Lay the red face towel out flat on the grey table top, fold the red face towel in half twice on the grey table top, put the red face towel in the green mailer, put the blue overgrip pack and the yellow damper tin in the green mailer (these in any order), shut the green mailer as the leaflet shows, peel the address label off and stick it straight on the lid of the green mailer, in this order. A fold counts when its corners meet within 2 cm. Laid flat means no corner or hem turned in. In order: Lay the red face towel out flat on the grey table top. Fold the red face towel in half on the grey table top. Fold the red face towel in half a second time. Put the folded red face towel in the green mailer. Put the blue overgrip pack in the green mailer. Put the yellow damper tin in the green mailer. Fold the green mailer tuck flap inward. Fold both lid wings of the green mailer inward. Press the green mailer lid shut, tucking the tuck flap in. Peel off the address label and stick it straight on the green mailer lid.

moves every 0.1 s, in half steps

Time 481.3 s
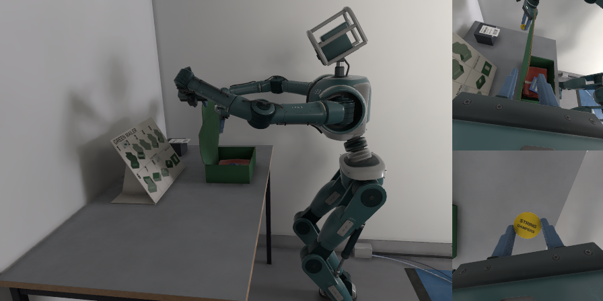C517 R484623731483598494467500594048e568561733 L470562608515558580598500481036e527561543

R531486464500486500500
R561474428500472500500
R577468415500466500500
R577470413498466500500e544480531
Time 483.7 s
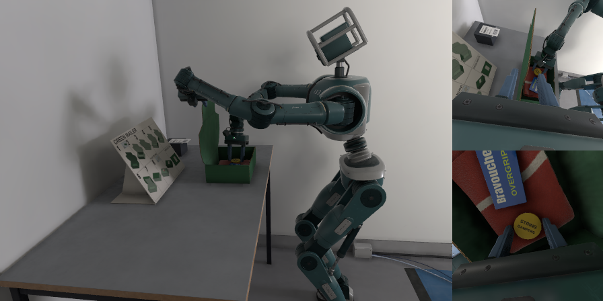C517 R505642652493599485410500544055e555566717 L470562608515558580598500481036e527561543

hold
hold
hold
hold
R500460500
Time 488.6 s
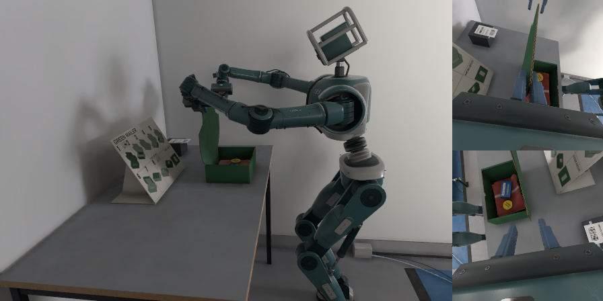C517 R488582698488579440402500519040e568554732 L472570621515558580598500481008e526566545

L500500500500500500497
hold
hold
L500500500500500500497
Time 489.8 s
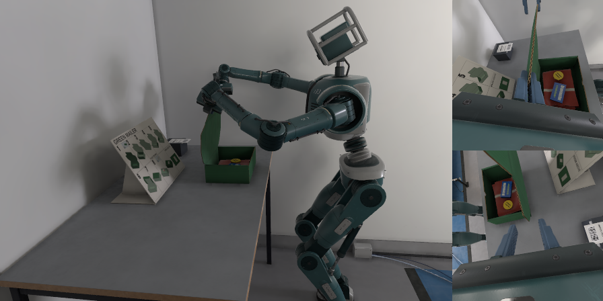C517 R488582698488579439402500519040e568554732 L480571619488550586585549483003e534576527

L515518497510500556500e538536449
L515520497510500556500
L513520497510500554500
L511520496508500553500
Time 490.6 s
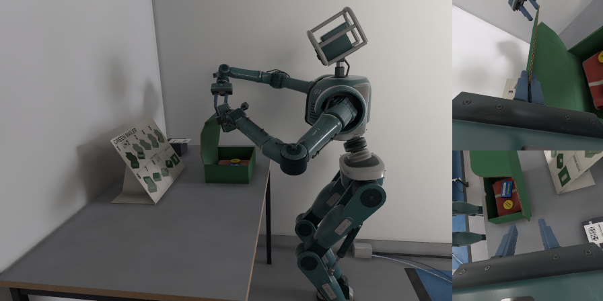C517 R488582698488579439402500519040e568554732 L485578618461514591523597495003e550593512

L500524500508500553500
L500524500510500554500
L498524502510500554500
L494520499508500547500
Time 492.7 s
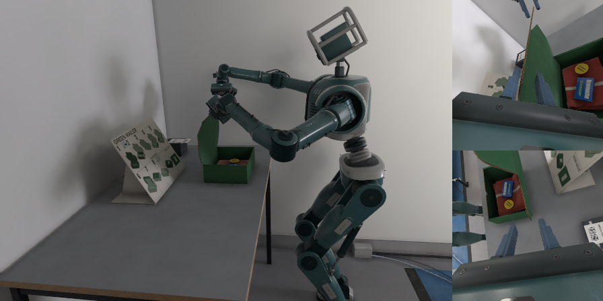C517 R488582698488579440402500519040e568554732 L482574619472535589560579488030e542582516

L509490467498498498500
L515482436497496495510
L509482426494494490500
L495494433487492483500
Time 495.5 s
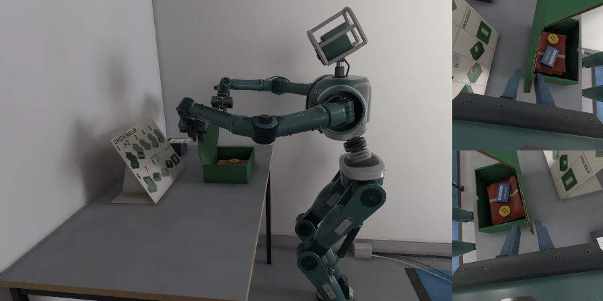C517 R486597687484576436402496520026e569563734 L466597600510575565598505480025e529573537

hold
R500500500500500500497 L500500500500500500497
hold
R500500500500500500497 L500500500500500500497
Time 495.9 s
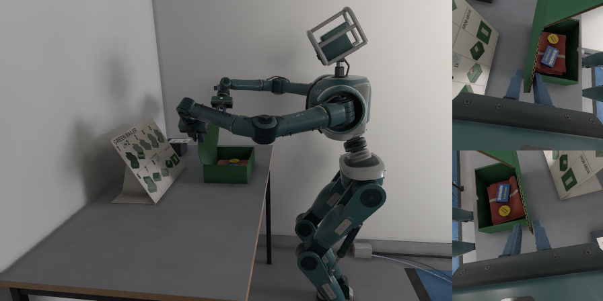C517 R486597687484576436402496520020e569563734 L466597600510575565598505480019e529573537

hold
R500500500500500500497 L500500500500500500497
hold
R500500500500500500497 L500500500500500500497
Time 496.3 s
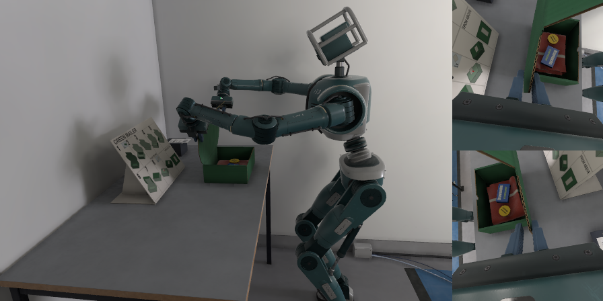C517 R486597687484576436402496520017e569563734 L466597600510575565598505480016e529573537

hold
R500500500500500500497 L500500500500500500497
hold
R500500500500500500497 L500500500500500500497
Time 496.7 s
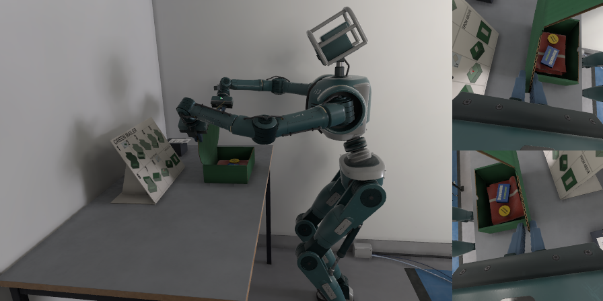C517 R486597687484576436402496520007e569563734 L466597600510575565598505480005e529573537

hold
R500500500500500500497 L500500500500500500497
hold
hold
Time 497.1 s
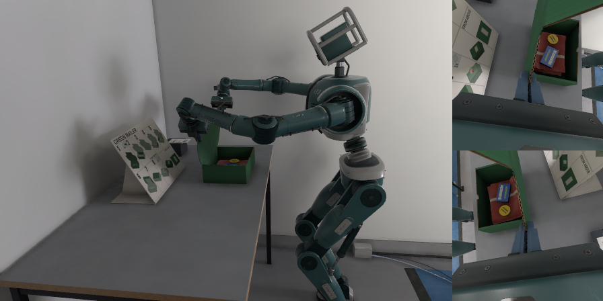C517 R486597687484576436402496520003e569563734 L466597600510575565598505480002e529573537

L498500500500500500507
hold
R500500500500500500507
L500500498
hold
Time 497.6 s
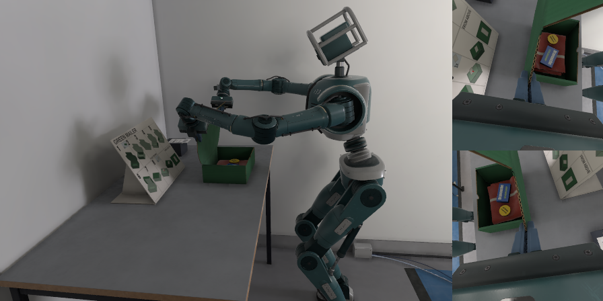C517 R486597687484576436402496520003e569563734 L466597600510575565598505480003e529573537

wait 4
R502500502
hold
hold
R508502500498520502500e529492525 L508500500500480500500e517504461
R517502496498542502500 L517500498500460498500e535510428
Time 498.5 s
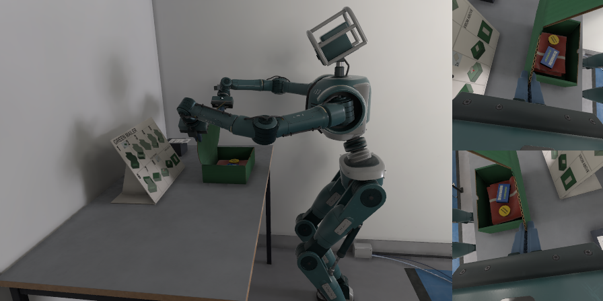C517 R486597687483575437402496522003e572562736 L466597600509575565598505482003e530574534

R522502493498550502500 L525500499500452498500
R519500490498548502500 L524500501500450498500
R517500487498548502500 L524500503502450498500
R518500486498548502507 L523500505502452498500
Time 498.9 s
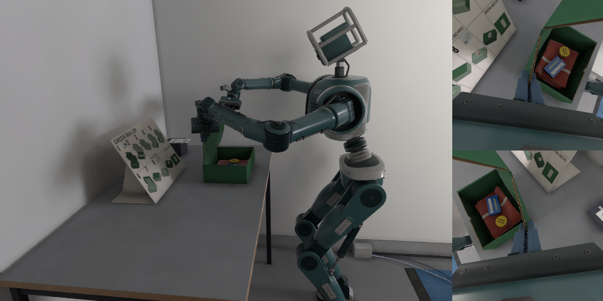C517 R491598685461575446416496555003e583560744 L471597600485575565598505518003e538576519

R516500483496548501500 L521500509502452498500
R514500483496548501500 L520502511503452497500
R513498480496548499500e506470499 L520502513503452497500
R511500480498548500500 L517502514502452498500
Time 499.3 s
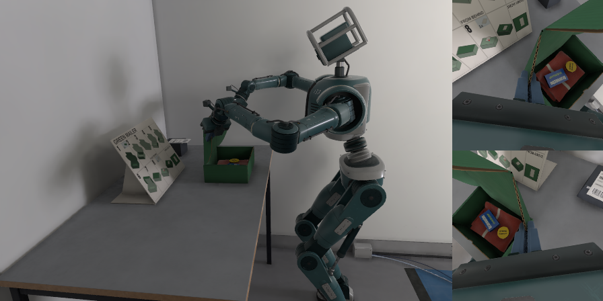C517 R494598682442573465445497584003e588555745 L476597601460573555583503556003e543574513

R509500477498548500500 L517502516500452498500
R507502477496548499500 L517502516500452498500
R505500479498550502500 L514502518502452498500
R505502479498550502500 L512502519502452498500
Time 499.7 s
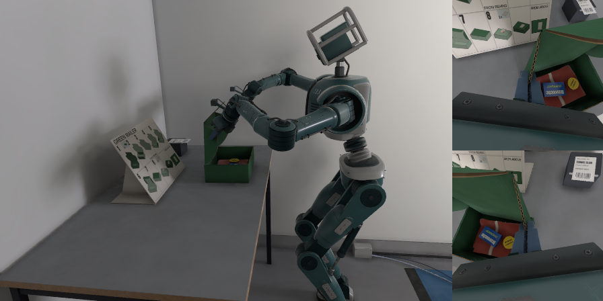C517 R496598677432572487479498598003e582552742 L479597605443573538557502582003e540574516

R503502478498548502500 L512502519504452501500
R505504479497548503500e447484455 L512504519503454503500e471500547
R509506477496546509500 L514508518506456508500e473504547
R513510478497542514500 L519512515508458512500e476510542
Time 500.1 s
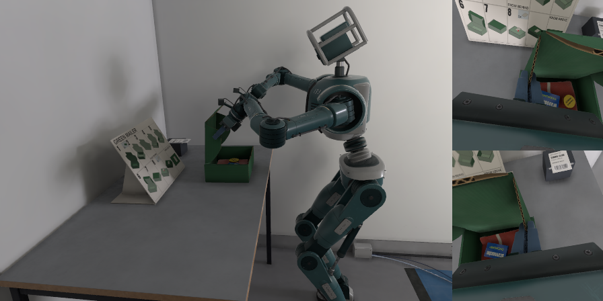C517 R497598673429570508511499599003e571549733 L482598608432570521530501595003e534574526

R519518482499534522500 L526518510508468520500e487524532
R528524486503524531500 L532526505510476529500e496534518
R535532490506514538500 L535536498510486535500
R539540490507506543500 L539544492509496541500
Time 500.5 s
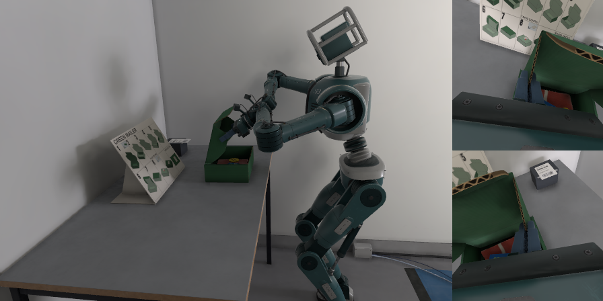C517 R503603669418551526532504595003e563554726 L489602610414550509508496600003e533580530

R537542492510500545500 L535548490509500543507
R534544495513496544500e470554462 L531552489508502545500
R529548498515494542500e473560463 L525556487504504544500e516536491
R524548501517494543500e484582472 L523556487502506544500e525544491
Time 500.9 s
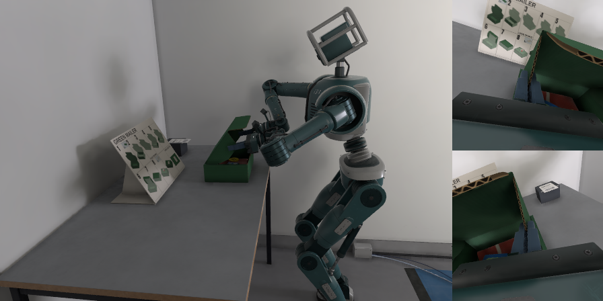C517 R511613668405517526527506596003e556566719 L497611608402517513513494599003e537591527

R520550502519494543500e500600484 L517558487500508545500e528552492
R518548502517494541523e520610501 L517556487499508543523e524548501
R512530501511496525500e523574507 L510538492498504526500
Re513528507
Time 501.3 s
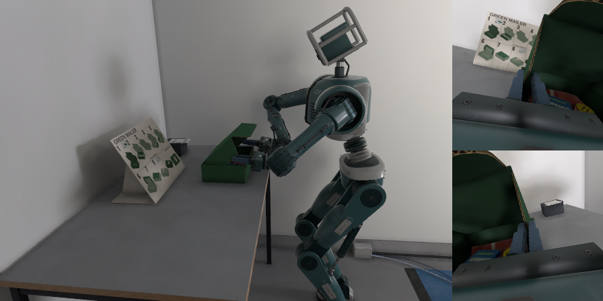C517 R515621668403489522522502597007e559586718 L500621606402489519519498598016e542599526

R502506500 L498508500
L498508500
hold
hold
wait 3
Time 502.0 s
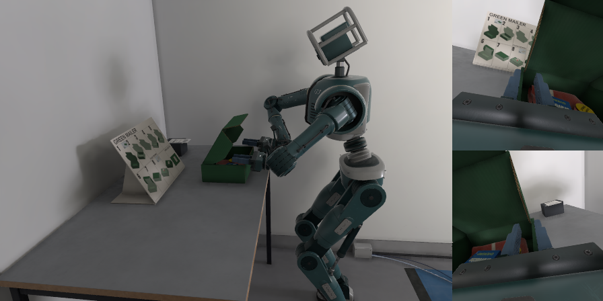C517 R515621668403489522522503598026e559586719 L500621606403489519520498598026e542599526

R522508495e515530505 L522506495
R545510492e535558516 L543508491
R558514489e545570516 L554514490
R548502495502498502500e549556521 L549512482498500500500e526522483
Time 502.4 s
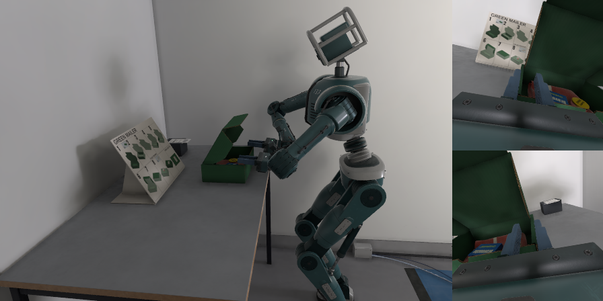C517 R523623667403489522522502598026e566596722 L508622605403489519520498598026e544602526

R526490530501494488500e571512565 L514494458495504487500e537482437
R505478567500488473500e598460610 L479480432490510473500e543426399
R491474576500482465500e603416614 L464474432486514464500
R479476565500478463500 L463476446485518460500
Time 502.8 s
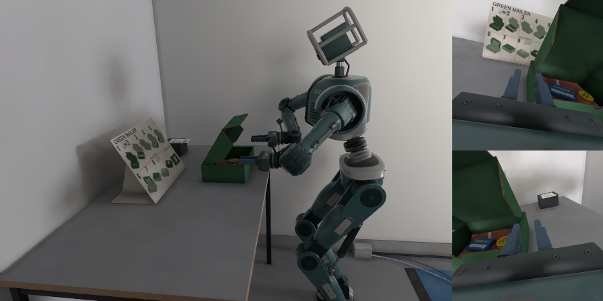C517 R525620678401506514514499599026e584590740 L506619593404507526526501597026e552590508

R468480550499474461500 L461480464485520458500
R462486541501470459500 L460482477483522455500
R462488530502468464500 L466482486483522459500
R464490523501470467500 L471482491484520463500
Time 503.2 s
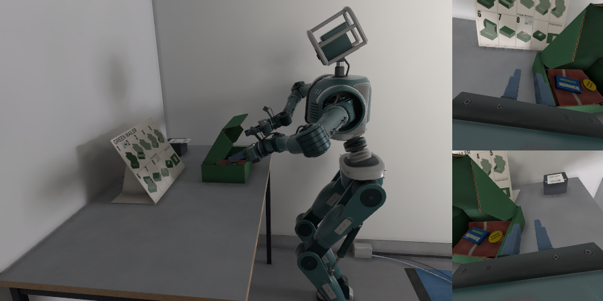C517 R518616687406534494493497600026e604571752 L498615587416540537541503591026e562572497

R462494516502470472497 L475480494485522466507
R459498511506466475500 L479474495483524467500
R459500509507462479500 L484470498480526471512
R458502505506462483497e471442491 L489468504481528477500
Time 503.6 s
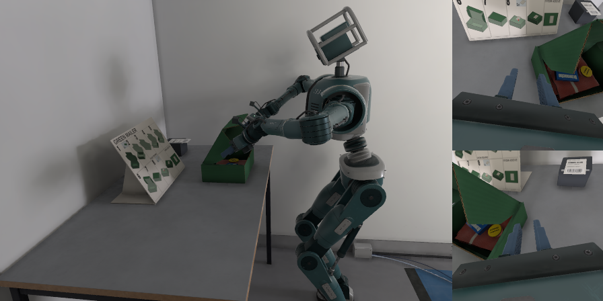C517 R509616690419552474468497595023e607563752 L493609586435563542557503582042e562563496

R459506499505464487500e446420477 L493466505482530481500e485458511
R465502502506472491497e445416471 L497472503485526484500
R480496506505486497500e473458484 L500484502492514492500
R495498503502496500497e502508502 L502498502497504497500
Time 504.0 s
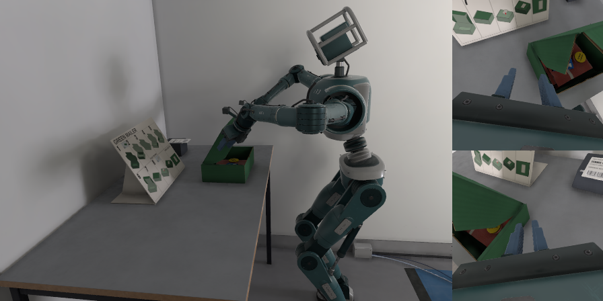C517 R502616691429558461450497586017e598549748 L491603587449573545570505571043e560557499

Re514528511
R500500500500500500497e514536511
R500500500e512536509
R502500502500500498497e514536509 L502500500
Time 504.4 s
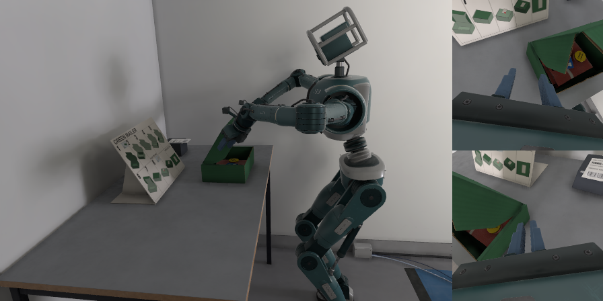C517 R502616691429558460449497586011e601556750 L492603587450574545570505571043e559557499

Re511536507
R500500502500502500497e511534507
Re507534504
R500500502e507530504
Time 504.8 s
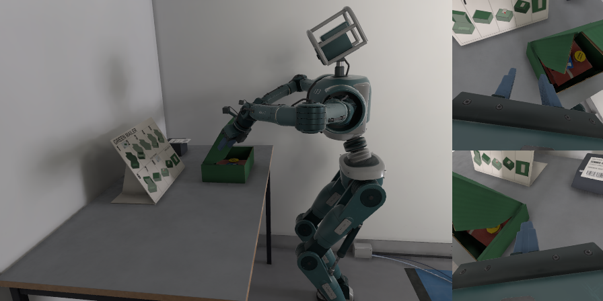C517 R502616691429559460449497586000e603563752 L492603587449574545570505571043e559556499

Re508530502 Le500500500
Re508530500
Re510528502
Re506530499
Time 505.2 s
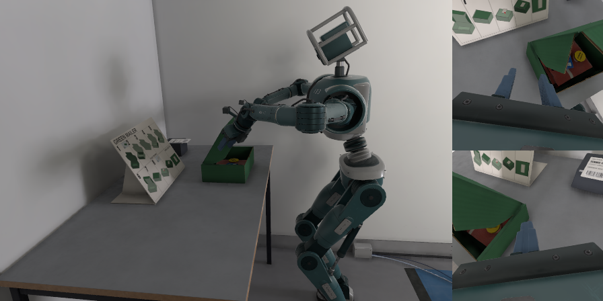C517 R502616691429558460449497586000e605570752 L492603587450574545570505571043e559556499

R500500500e508532500
Re508528500
Re503528497
R498500500502498500500e503528497 L498500500498502500510
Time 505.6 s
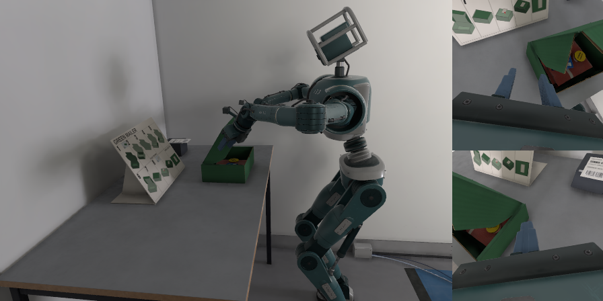C517 R502616691429558460449498586000e606576752 L492603587449574545570505571043e559556499

R480504506505486495500e479522491 L496486501492512492500
R461508510509470488500 L495466503483526484515
R447508507509458486500 L493452505476536480500
R446510502511452486500 L493448505474542478540
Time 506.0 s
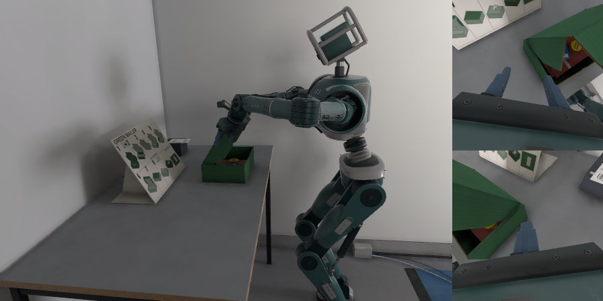C517 R495617693443565450433498574000e597580749 L491597587464583543582505558063e555552503

R446518492511450488500 L499450512472542479540
R445526481510448492500 L505452522471542483533
R445536469508450494500 L512458536470542489500
R449544462507454495500 L518464547469542493500
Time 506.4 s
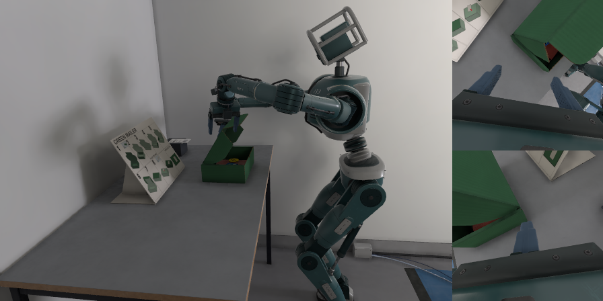C517 R485621690467571438412499547000e575584736 L491587591486593533595503532094e544543516

R457544455507462497500 L524466557470544497500e461454581
R466542451506472499500 L527468563469544499500e468452587
R477538450504484501500 L527472570471540500500
R485538447502494500500 L526476576473536500500
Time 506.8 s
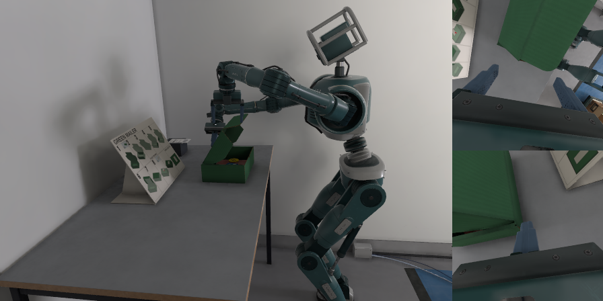C517 R476631678486574434402500521000e559586719 L498579606496599511600504495104e537534535

R492528461502498500500 L525484588480528499500
R498512483 L524494602488518499500e484478605
L523504614494508499500
L524508622497502497500
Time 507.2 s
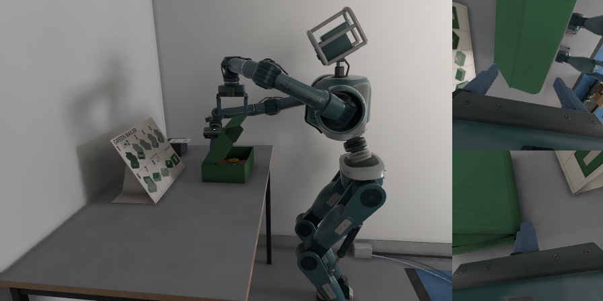C517 R475635673486574434402500520000e558588716 L503577627498600500598502480104e533529558

L523512626e497508620
L522514628500500498500e509510621
L518508594
L507504543
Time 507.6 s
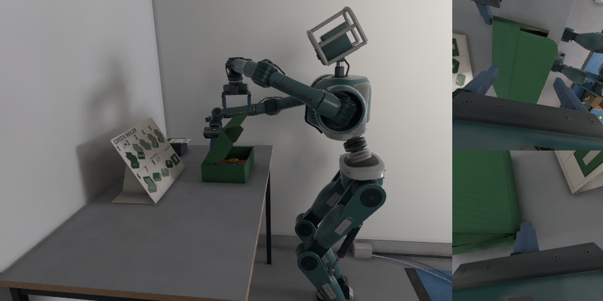C517 R475635673486574434402500520000e558588716 L508580651500600499598500479104e535532583

hold
hold
L500500500
hold
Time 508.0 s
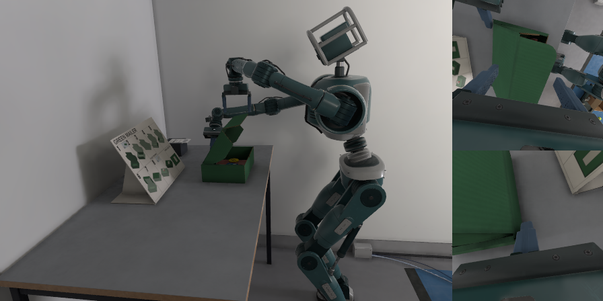C517 R475635673486574434402500520000e558588716 L508580653499600500598500480104e535532583

L502506500500500500504
R503496505500502500500 L510536502
R506494508 L520564502502502500500
R505498505500502498500 L528570502
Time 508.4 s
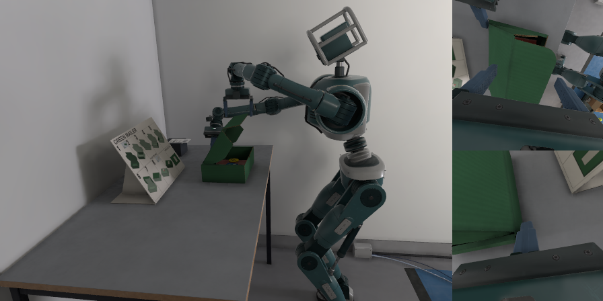C517 R476634674485574435402500521000e559588717 L510587654499600500598501479108e533534582

L531562499502502502500e491512486
L532556495e495504487
L532552493502500502500
L530552493
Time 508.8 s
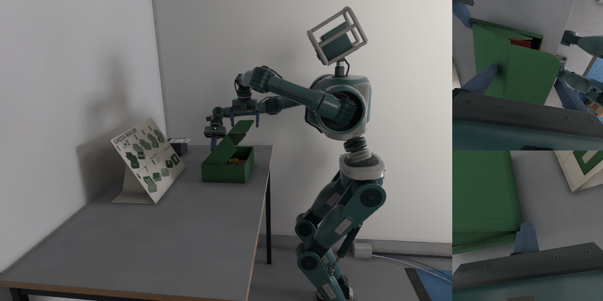C517 R476634674486574435402500522000e559587717 L517599653497600501598503478108e531536579

L524548495500500500494
L509530498
L496516501499500504500
L487514503503500515497
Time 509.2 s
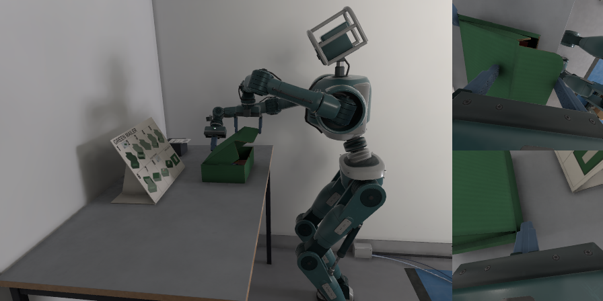C517 R476634674486574435402500522000e559587717 L520606652495600502598506479103e530538578

L485520503505500524500
L483524502504500526500
L479528503505500522500e505492505
L474528504503500515500
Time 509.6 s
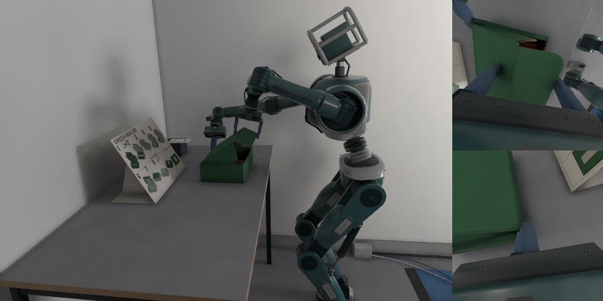C517 R476634674485574435402500522000e559587717 L517610653477597506595524479102e532536578

L472528506502500509500
L470530506500500502496
L470532506
L470534506498500491500
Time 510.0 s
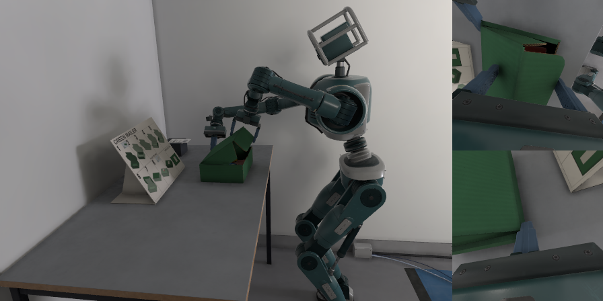C517 R476634674485574435403500523000e559587717 L512613654469595508592532479104e532537579

L470536504497500485500
L472538504494498480507
L479538503495498478500
L487528501
